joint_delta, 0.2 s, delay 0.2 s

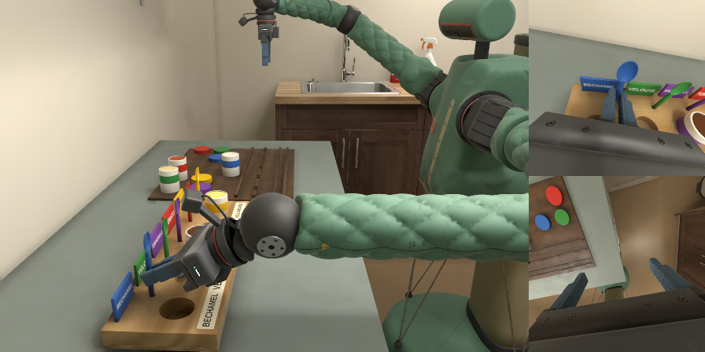R joints 133 46 -109 102 -60 97 -127, 703 -231 294, 0 0 -100, 0 -100 0, 110. L joints 108 89 -108 87 107 -29 -19, 808 810 70, 87 -12 -47, -14 -99 0, 7. Torso joints 476. Base. Camera 595 1368 429, 7 -94 -34, -100 -7 -1

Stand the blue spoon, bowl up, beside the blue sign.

L486500497501509516490493 B500500500
